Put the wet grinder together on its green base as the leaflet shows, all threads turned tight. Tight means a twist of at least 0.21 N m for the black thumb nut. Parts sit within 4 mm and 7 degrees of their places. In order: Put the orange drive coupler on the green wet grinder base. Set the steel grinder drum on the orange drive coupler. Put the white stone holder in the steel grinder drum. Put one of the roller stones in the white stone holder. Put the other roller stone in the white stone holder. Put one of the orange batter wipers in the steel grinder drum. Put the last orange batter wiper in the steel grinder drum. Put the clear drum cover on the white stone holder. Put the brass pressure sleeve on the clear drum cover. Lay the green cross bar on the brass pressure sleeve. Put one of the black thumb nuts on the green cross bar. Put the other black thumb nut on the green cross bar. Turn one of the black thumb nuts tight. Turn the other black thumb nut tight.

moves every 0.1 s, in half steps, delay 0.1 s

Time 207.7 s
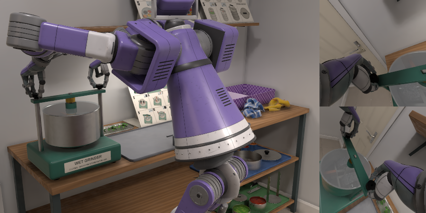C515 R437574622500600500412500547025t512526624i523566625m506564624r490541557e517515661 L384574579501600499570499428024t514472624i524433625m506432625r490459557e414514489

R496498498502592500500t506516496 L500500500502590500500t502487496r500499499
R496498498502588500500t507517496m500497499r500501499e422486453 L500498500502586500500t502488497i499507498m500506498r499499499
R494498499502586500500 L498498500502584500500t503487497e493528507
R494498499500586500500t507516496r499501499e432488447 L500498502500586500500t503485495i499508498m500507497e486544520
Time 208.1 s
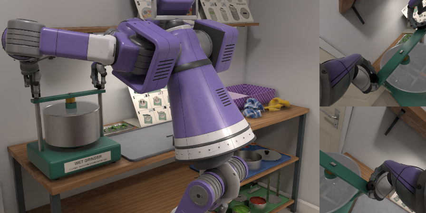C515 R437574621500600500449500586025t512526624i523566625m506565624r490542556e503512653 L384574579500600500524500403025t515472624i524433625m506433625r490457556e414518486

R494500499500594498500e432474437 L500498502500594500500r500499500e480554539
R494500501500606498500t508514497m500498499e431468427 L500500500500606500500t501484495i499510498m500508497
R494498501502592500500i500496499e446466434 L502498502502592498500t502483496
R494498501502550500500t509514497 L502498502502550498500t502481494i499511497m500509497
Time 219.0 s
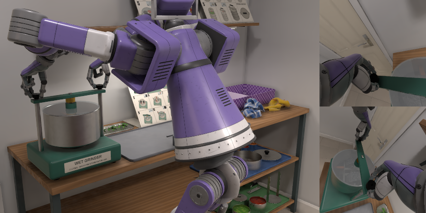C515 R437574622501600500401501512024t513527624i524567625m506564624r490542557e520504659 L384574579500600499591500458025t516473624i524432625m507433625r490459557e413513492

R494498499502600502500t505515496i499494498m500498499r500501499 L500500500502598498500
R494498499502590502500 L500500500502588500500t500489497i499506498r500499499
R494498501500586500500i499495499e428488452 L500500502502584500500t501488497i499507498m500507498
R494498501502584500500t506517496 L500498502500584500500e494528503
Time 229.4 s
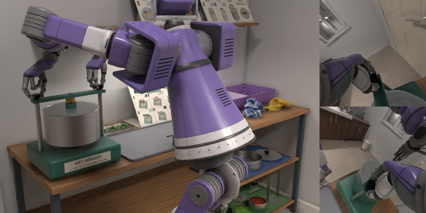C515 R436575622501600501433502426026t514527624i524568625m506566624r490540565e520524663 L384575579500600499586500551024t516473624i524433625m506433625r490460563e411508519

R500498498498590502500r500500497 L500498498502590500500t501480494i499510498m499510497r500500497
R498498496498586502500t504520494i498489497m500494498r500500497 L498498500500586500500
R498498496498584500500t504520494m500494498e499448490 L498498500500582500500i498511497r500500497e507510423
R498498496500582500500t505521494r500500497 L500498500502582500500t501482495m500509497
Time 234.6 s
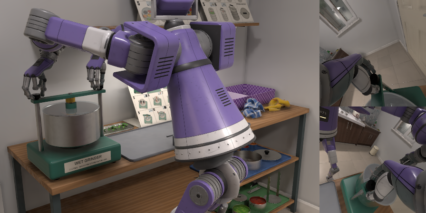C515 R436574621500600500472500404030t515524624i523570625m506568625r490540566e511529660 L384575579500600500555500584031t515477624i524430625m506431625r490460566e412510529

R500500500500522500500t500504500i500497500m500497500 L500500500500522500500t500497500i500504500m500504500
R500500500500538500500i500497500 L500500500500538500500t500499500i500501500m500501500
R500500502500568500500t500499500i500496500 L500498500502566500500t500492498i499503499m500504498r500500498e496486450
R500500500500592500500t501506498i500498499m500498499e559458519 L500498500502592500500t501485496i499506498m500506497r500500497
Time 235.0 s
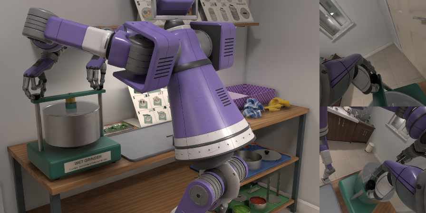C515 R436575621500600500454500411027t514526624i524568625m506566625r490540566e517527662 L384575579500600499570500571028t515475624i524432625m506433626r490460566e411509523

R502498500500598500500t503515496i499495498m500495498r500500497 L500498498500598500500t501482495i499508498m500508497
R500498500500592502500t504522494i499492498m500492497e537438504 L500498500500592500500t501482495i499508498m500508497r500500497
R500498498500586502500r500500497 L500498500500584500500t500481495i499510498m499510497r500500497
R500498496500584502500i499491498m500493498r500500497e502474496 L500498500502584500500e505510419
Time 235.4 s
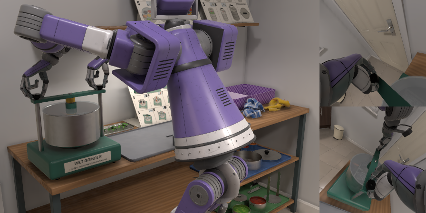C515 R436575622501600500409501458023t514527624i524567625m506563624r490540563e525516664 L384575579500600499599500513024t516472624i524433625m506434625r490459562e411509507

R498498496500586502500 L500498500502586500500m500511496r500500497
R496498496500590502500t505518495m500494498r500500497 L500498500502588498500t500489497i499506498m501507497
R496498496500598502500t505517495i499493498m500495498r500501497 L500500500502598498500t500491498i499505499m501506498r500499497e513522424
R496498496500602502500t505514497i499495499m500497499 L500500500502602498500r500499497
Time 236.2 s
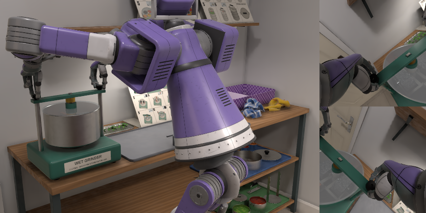C515 R437575622500600499434501575024t512526624i523566625m506563624r490542557e505512654 L384575579500600500542499409024t515473624i523433625m506434625r490458556e414516486

R494498499502584500500r500501499e434494449 L500498502500584500500r500499500e486540518
R492498499502592500500t508514497e434470437 L500500500500592500500t499487496e480554539
R492498499502602500500e431472427 L502500500500604498500t497486496
R494496499502584500500t509517496i500496499m500496499e449484443 L504500500502586498500
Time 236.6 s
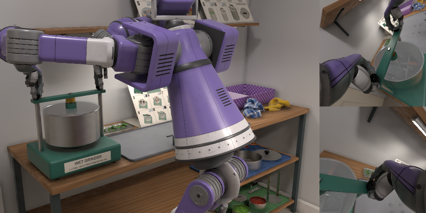C515 R437575621500600499489501599025t512526624i523566625m506565624r490543556e493509643 L384575579499600500482499402024t519473624i523433625m506435625r490457556e411525493

R496496500502546500500m500494498 L506498501502548498500t494486496i499509498
L504498500t492485495m500507497
Rt508515496i499496499m500492497 Lm500508497
Rt508514496m500493497 Lt495486496i500506498m500507497
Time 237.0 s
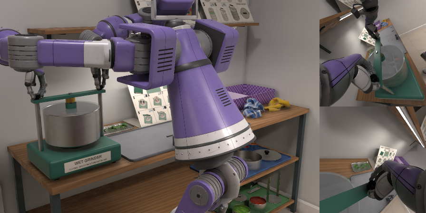C515 R437575621500600500518500598025t513527624i524566625m506566625r490543556e490508639 L384574579500600501454501411023t519473624i523434625m506435625r490457556e410526498

Rt504507499i499498500m500497499 L500500500498500500500t496493498i500503499m500503499
R496498502500498500500t499500500i501500500m500501500 L500500500498498500500t501500500i500499500m501500500
R496498502500490500500t500499500i500501500 L500500500498492500500t500501500m500499500
R496498502500482500500t501499500i500502500m500502500 L498500500500484500500t500501500i500498500m500498500
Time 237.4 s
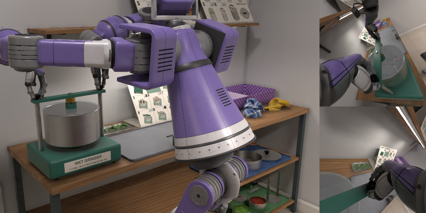C515 R436575621500600500516500599028t511525624i524567625m506567625r490543556e490508640 L384574579500600500456500410026t520475624i523433625m506434625r490457556e410526497

R498498500500458500500t502499500i500503500m500502500 L498500498500458500500t499502500i500497500m500498500
R500500500500426498500t501498500i500504500m500504500e542484535 L498502498498424500500t499503500i500496500m500497500
R502500500500404498500t501497500m500504500 L502500498500404500500t500503500m500497500
R502500500500404500500t500497499i500501500e566488551 L504498502502406500500t500502500m500497500
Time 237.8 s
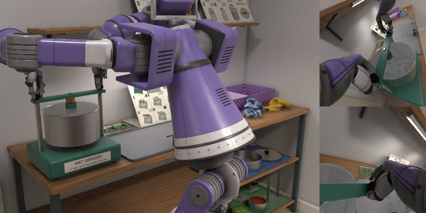C515 R436575621500600500470500596034t513522625i524571625m506571625r490543556e497506646 L384575579500600499501499400032t520477624i523429625m506430625r490457556e412524488

R502500502500408500500 L502498502502410500500t498501500i500499500m500497500r500502504
R500500502500410500500t501499500i500501500r500499504 L500500502500410500500t497501500i500499500r500501505
R500500502500412500500r500498506e572510546 L500500500500410500500t496501500i500499500r500501505e499498506
R500500500498438500500r500498508 L500500502500436502500i500499500m501499500r500501506
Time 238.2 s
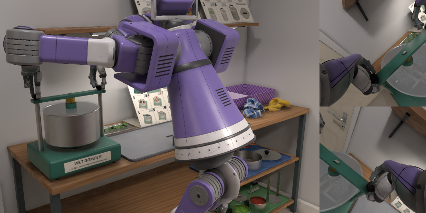C515 R436575621500600501420500559037t514520624i524572625m506572625r490542559e511506656 L384575579501600500559499419035t517478624i523428625m506428625r490458560e414521486

R500498500498472500500t501501500 L498500500500470502500
Rr500500504 Lr500501504
L498500498
R500500500500500500500i500501500r500500502
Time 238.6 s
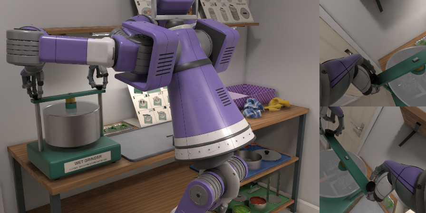C515 R436574621500600500413500549037t514521624i524572625m506572625r490541565e514507657 L384575579500600500569500428036t516479624i523428625m507427625r490460565e413522487

hold
hold
L502500500
hold
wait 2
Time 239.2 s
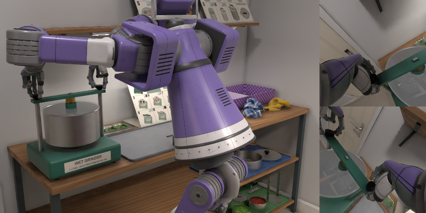C515 R436574621500600500413500549037t514521624i524573625m506572625r490540566e514507657 L384575579500600500569500428036t516479624i523428625m507427625r490460566e413522487

Rt501504500i500497500m500496500 Lt499496500i500503500m500504500
R500500500500502500500t501505500 L500500500500502500500i500504500m500505500
Ri500497500m500496500 L500500500500504500500t499496500
R500500500500504500500t500499500i500496500m500496500 Lt500496500i500504500m500505500
R498500500500506500500m500496500 L500500500500504498500i500504500m499500500
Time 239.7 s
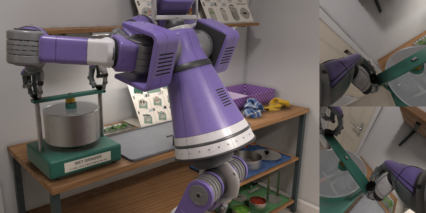C515 R436574621500600500414500551031t515522624i524568625m506567625r490540566e514507657 L384574579500600500568500426028t515474624i524432625m507431626r490460566e413522487

R498500500500510500500i500497500m500496500 L500500500500510500500t500499500i500499500
R500500500500526500500i500497500m500496500 L500500500500528500500t501490498i499504499m500506498r500500499
R500500500500544500500i500497500m500496500 L500500500500546500500t502478493i499510497m500512496r500500497
R500500498500554500500i500497500m500495500e454488469 L498500498502554500500t501482495i499509498m500510497
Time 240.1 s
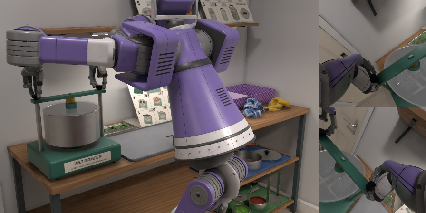C515 R436574622500600500427500568029t515521624i524565625m506564626r490540566e510507655 L384575579500600499550499413024t517472624i523433625m506433625r490460564e414523485

R500500498500558500500i500497501m501500500 L500500500502558500500t500481494i499509498m500510497r500500497
R502500500502558500500i500497500 L502498500500558500500t498479493i499510497m500510496r500500497
R502500500502558500500i500496500m500500499 L502498502500558500500t496476491i499512496m500511495
R502500500500556500500i500494500 L504500502500556500500t495474490i499514496m500512495r500500497
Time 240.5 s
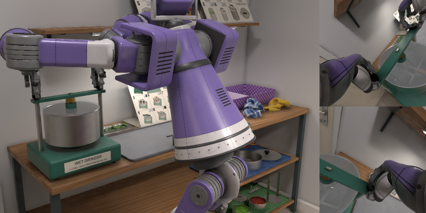C515 R436574622500600500455500589028t515521624i524562625m507565626r490540566e501506649 L384575579500600500518500402022t522471624i523433625m505435625r490459561e413525486

R502500498500552500500t501513498i499495499m499493498r500500499 L504498502500556500500t493473489i498515495m501512495r500499497
R502500500500534500500t502525494i498490496m499487495r500500497 L506498501500538500500t491473489
Rt503533489i497485493m499482492e491494489 Lt489474489r500499498
R504500500r500500497
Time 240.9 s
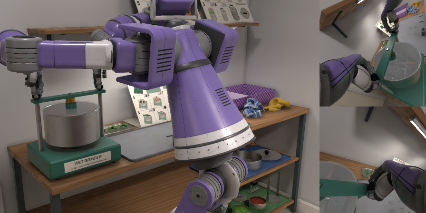C515 R436575621500600500479500598022t514525624i524559625m506565626r490540563e496506645 L384575579500600500493500400021t524470623i522433625m506435624r490458557e412526489

Rt504531489i497485494m499481492r500500497 Lt487473489i500515496r500499498
Rt503524493i497489496m499485494r500500498 Lt495480493i500511497m500509497r500499499
R504500502500498498500t501508498i499496499m500495498r500500501 Lt497493498i500503499m500503499r500500501
R504500502500494498500t500499500i500501500m500501500 L500500500500496500500t502500500i499498500m500501500r500501501
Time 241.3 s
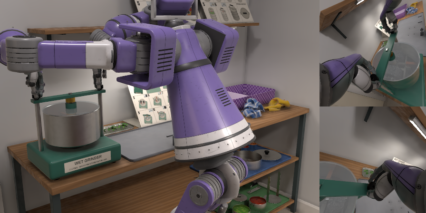C515 R436574621500600500478500598023t515525624i524560625m506565626r490540562e496506645 L384575579500600500492500400022t523471624i523434625m505434625r490458557e412526489

R504500500500488500500t500499500 L502500500500488500500t501501500i499497500m500499500
R504500500500476500500t500498500i500502500m500502500 L502500500500478500500t500502500i499497500m500498500e503488492
R502500502500450500500t499498500i500502500m500502500 L502500500498452500500i499497500m500498499
R502500502500424500500t499494500i500507500m500507500r500500501 L502500500498426500500t498506500i500495501m501496500r500500502
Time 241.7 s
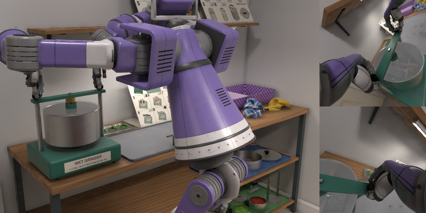C515 R436575621500600500461500592028t515522624i525563625m506567626r490541563e499506648 L384575579500600500510500401027t524473624i522430625m505432625r490459557e413524487

R502500502500410500500t499494500i500511500m500507500r500500502e570500548 L502498500500412500500t495506500m501495500r500501505
R502500502500404500500t500496500i499509500m500504499 L500498500500408500500t494505500i501499500m501495500r500501506
R500498500500420500500t501501500r500500502 L498498502502422500500t494502501i501500500m501498501r500501506
R500500500500456500500t501503500 L498502502502456502500
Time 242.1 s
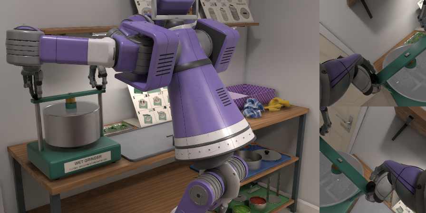C515 R436575622501600501414500551040t515518624i524573625m506573625r490540565e512507656 L385574579501600500568500426037t517479624i523428625m506426625r490460564e413521486

Lt497500500
Rt500502500 Lm500501500r500500501
Lt499500500r500500501
hold
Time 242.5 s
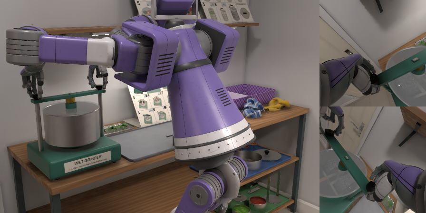C515 R436574621501600501413500549038t515520624i524573625m506573625r490540566e514507657 L384574579500600501569501428037t515479624i523427625m507427626r490460565e413522486

hold
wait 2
R502500500t500505500i500495500m500495500 Lt500495500i500505500m500506500
L500500500498502498500
R500500500500502500500i500495500 Lt500495500i500505500m500506500
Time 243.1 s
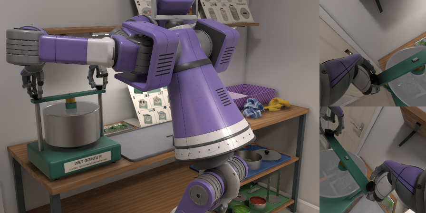C515 R437574621501600500413500549033t515523624i524571625m506571625r490540566e514507657 L384575579500600500569500428032t515477625i523429625m507430626r490460566e413521487

R498500500500504500500t500499500i500495500m500495500 L500500500500504500500t500495500i500505500m500501500
R498500500500506500500i500495500m500495500 L502500500500506500500t500495500i500505500
R500500500500510500500i500495500 L502500500500510500500t500499500i500501500m500503499
R500500500500526502500i500495500m500495500e478494486 L500500500500526500500t500488497i499506498m499509497r500500499
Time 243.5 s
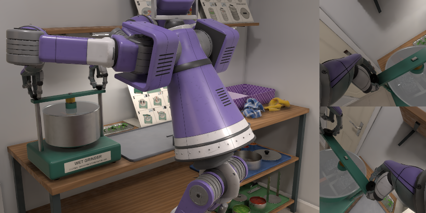C515 R436574621501600500415500552028t515522625i524565626m506565625r490540566e513507657 L384574579500600500566499425026t516473625i524433626m507431626r490460566e413522486

R500500500500544500500t501506499i500497499m500498499 L500500500502544500500t501478493i499511497m499514495r500500497
R502500498500554500500t502519496i499492498m500493497r500500498 L500500498502554500500t501477492i499511496
R502500498500556500500t503531490i498487495m499488494r500500497e454494469 L500500500500556500500t500476491i499512496m500512495r500500497
R500500500500558500500t505533488i497485494m499484492 L502500500500558500500t498474490i498514495m500513494r500500497
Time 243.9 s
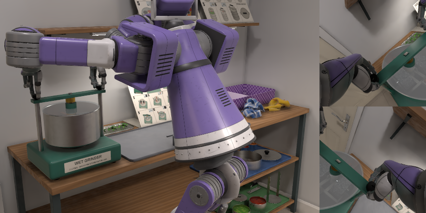C515 R436575621500600500434500575025t513524624i524563626m506565625r490541565e505506652 L384575579500600500541500409023t520472624i524433625m505434625r490460563e414523485

R500500502500558500500t507533488i497483494m499482492r500500497 L502498502500560500500t495472489i498515495m500514494
R502500502500558500500t509532488r500500497e458498467 L502498502500560500500t493471488i498516495m500514494r500500497e492502521
R504498502502554500500i497485495 L504498502500556500500i498517495r500499497
R504498500502534500500t511533488m499481492r500500497 L506498501502538500500t490472488m501512495
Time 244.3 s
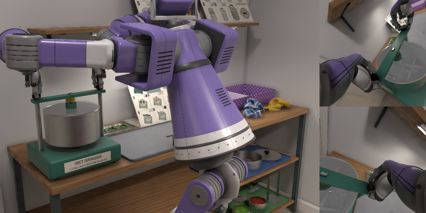C515 R436575621500600500469500595023t510525624i525561625m506565625r490541561e497506646 L383575579500600500503500400020t524470624i524433625m504437624r490460560e412524488

L508498501
Rt513532488r500501497 Lt486472488i498518494m502510496r500499498
R504500500500502500500
Lt485472488
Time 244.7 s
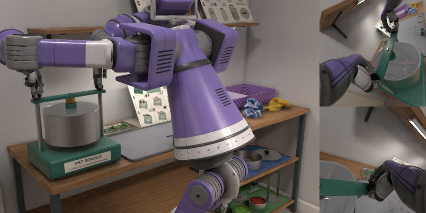C515 R436575621500600501478499598023t510526624i524561625m506565626r490541558e496506645 L383575579500600501493501400020t525470624i524433625m504437625r490458557e412525489

Rt514532488m500480491r500501498 Lt484472488r500499499
Rt510524493i497488496m500485494r500501499 Lt490478492i499514496m501508496
R502500502498498500500t503509498i499496498m500495498 Lt496492498i500505499m501503499
R502500500498496500500t499500500i500501500m499500500r500499501 L508496501498504500500t501500500i500499500m500499500r500501501
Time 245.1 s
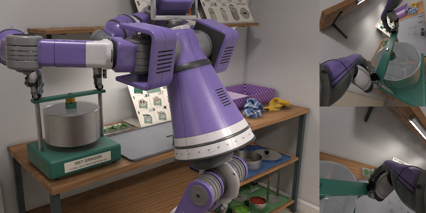C515 R436575621500600500478500598024t511525624i524561625m507565626r490542556e496506645 L383575579500600501493501400021t524471624i524432625m505436625r490457556e412525489

R504500500500490500500t499499500m499501500 L508494501t501501500i500498500
R504500500500476500500t500499500i500502500m499502500 L508490501t500501500i500498500m500498500
R502500502500446500500t500498500i500502500m499502500 L506482499t500501500i500497500m500498500
R502500502500416500500t501496500i500507500m500505500r500500502e562500545 L502474500t498506500i500495500m500495500r500500501
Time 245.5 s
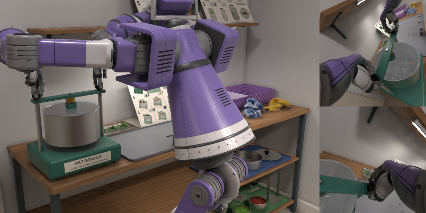C515 R436575621500600500466500594028t510523624i525564625m505567626r490541557e500506648 L384573579500600500491500400026t525473624i524430625m504433625r490458557e412524489

R502500502500398500500t503494500i500510500m500506500r500499505 L500468500t494511500i500491500m501489499r500501505
R500498500500400500500t504498500i499508500m501504499r500499506e580506549 L500470500t492510500i500494500m502490500r500501505
R498498500500432500500t503500500i499504500r500499506 L500480500t493506500i500497500m502494500r500501506
Rt502502500i499500500r500500504 Lr500501505
